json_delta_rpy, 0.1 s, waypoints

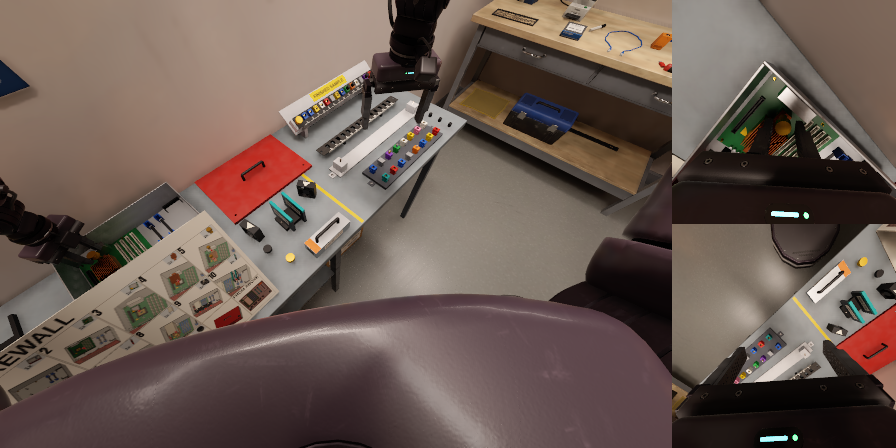R 536 -203 339, 0 0 -100, 0 100 0, 110. L 468 617 66, 0 0 -100, 98 -21 0, 31. Base. Camera 122 -9 663, 48 -8 -87, -17 -99 0

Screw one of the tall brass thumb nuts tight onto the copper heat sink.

{"right": {"position": {"x": -0.5, "y": -0.2, "z": 0.5}, "rotation": {"roll": 0.0, "pitch": -0.1, "yaw": 0.0}}, "left": {"position": {"x": -0.6, "y": 0.8, "z": -0.9}, "rotation": {"roll": -0.1, "pitch": 0.1, "yaw": 37.0}}, "base": {"forward": -0.2, "left": 0.2, "turn_left": 0.0}}
